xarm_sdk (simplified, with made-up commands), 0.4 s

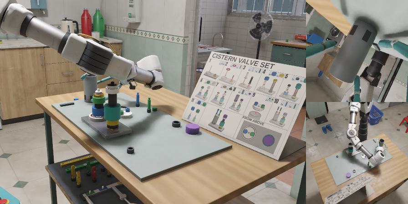R 453 -224 880, -49 79 -38, -85 -53 0, 108, tips 0 -61 199, 52 30 200, -52 30 199. Base. Camera -410 -1216 1240, 76 57 -31, 61 -80 3
arm.set_servo_cartesian([453.4, -223.6, 880.4, 179.3, 67.8, -58.9])
arm.set_gripper_position(525)
arm.move_thumb(0.0, -60.6, 199.2)
arm.move_index(52.5, 30.5, 199.8)
arm.move_middle(-51.9, 30.0, 199.5)
base.move(0.0, 0.0, 0.0)

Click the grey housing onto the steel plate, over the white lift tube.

arm.set_servo_cartesian([470.7, -248.1, 925.2, 182.8, 56.2, -54.5])
arm.move_thumb(0.0, -60.3, 199.2)
arm.move_index(52.4, 30.4, 199.8)
arm.move_middle(-52.1, 29.8, 199.4)
base.move(0.0, 0.1, 0.0)
